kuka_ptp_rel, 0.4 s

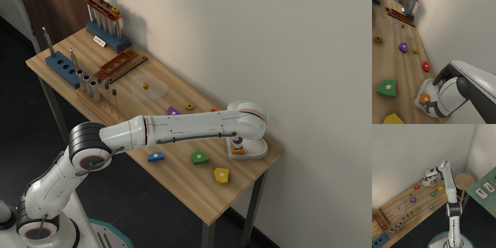R joints 18 30 67 13 88 -113, 721 -65 875, 8 -1 -100, 50 87 3, 36, tips 21 26 177, 21 106 179, 9 61 105, -14 57 93, -30 56 85. Torso joints 263. Base. Camera 180 -701 1968, 30 55 -78, 87 -49 -1

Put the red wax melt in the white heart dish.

PTP_REL {A1 -9.36, A2 -14.38, A3 20.13, A4 -0.69, A5 -35.96, A6 31.32}
GRIP(36.5)
SET_ring({ring_x 0.1, ring_y 0.0, ring_z 1.1})
